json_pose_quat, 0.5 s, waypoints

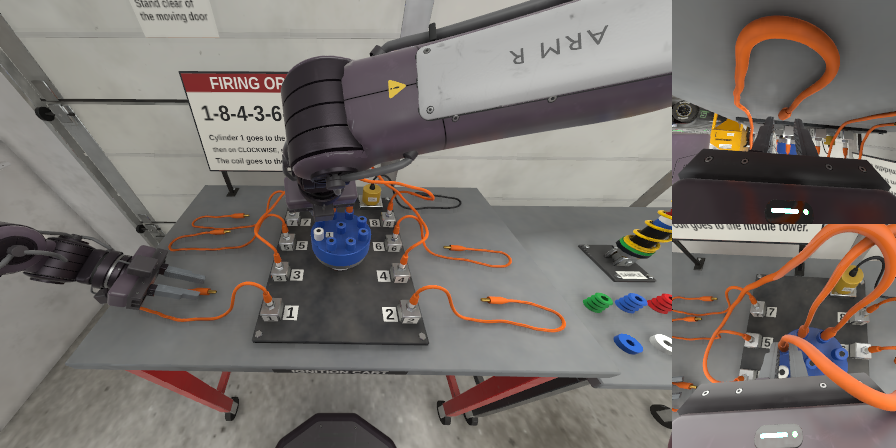R 494 36 148, 55 9 -83, 16 -99 0, 13. L 392 301 17, 9 -83 -55, 99 10 0, 28. Base. Head 0 43. Camera 136 3 442, 73 0 -68, 0 -100 0
{"right": {"position": [0.494, 0.036, 0.148], "rotation": [0.023, -0.953, -0.078, -0.293], "gripper": 0.013}, "left": {"position": [0.392, 0.301, 0.017], "rotation": [0.351, 0.591, 0.655, -0.315], "gripper": 0.028}, "base": [0.000, 0.000, 0.000], "head": [0.000, 0.752]}

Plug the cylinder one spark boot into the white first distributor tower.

{"right": {"position": [0.494, 0.036, 0.140], "rotation": [0.023, -0.954, -0.078, -0.287], "gripper": 0.000}, "left": {"position": [0.393, 0.301, 0.004], "rotation": [0.352, 0.590, 0.655, -0.314]}, "head": [-0.001, 0.752]}
